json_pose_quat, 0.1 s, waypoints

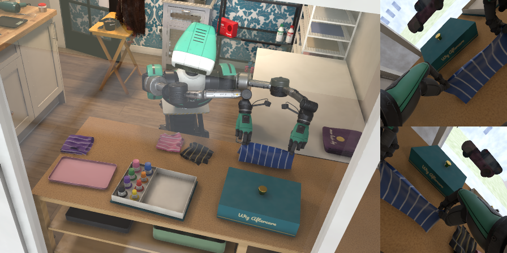R 598 185 922, 0 0 -100, 98 -21 0, 0, tips 17 43 123, 24 55 125, 5 52 123, -10 43 56, -22 42 51. L 675 386 920, -1 -1 -100, -84 54 0, 0, tips 12 -46 124, 22 -43 123, 7 -59 125, -10 -43 56, -22 -42 51. Base. Camera 1892 -365 1993, -79 17 -59, 16 98 7
{"right": {"position": [0.598, 0.185, 0.922], "rotation": [0.002, -0.779, -0.628, -0.001], "gripper": 0.000, "thumb": [0.017, 0.043, 0.123], "index": [0.024, 0.055, 0.125], "middle": [0.005, 0.052, 0.123], "ring": [-0.010, 0.043, 0.056], "little": [-0.022, 0.042, 0.051]}, "left": {"position": [0.675, 0.386, 0.920], "rotation": [0.005, 0.477, -0.879, 0.001], "gripper": 0.000, "thumb": [0.012, -0.046, 0.124], "index": [0.022, -0.043, 0.123], "middle": [0.007, -0.059, 0.125], "ring": [-0.010, -0.043, 0.056], "little": [-0.022, -0.042, 0.051]}, "base": [0.000, 0.000, 0.000]}

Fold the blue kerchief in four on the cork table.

{"right": {"position": [0.596, 0.182, 0.941], "rotation": [0.018, -0.776, -0.631, 0.008], "thumb": [0.017, 0.055, 0.117], "index": [0.021, 0.045, 0.121], "middle": [0.006, 0.047, 0.121], "ring": [-0.010, 0.042, 0.057], "little": [-0.021, 0.042, 0.052]}, "left": {"position": [0.673, 0.386, 0.940], "rotation": [0.008, 0.489, -0.872, -0.001], "thumb": [0.017, -0.065, 0.116], "index": [0.021, -0.041, 0.121], "middle": [0.006, -0.051, 0.121], "little": [-0.021, -0.041, 0.052]}}
